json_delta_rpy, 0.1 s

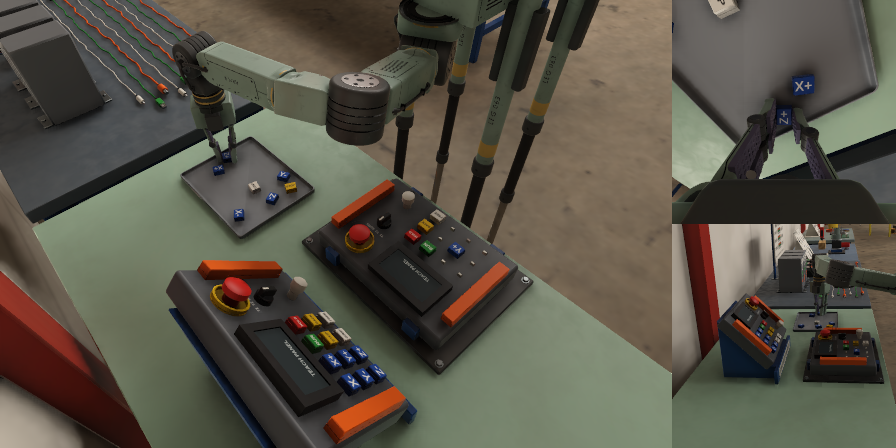R 638 -229 25, 0 0 -100, 86 -51 0, 20. Base. Camera 962 545 716, -41 -49 -77, -74 67 -3

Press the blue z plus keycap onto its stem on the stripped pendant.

{"arm": {"grip": 0.00}}
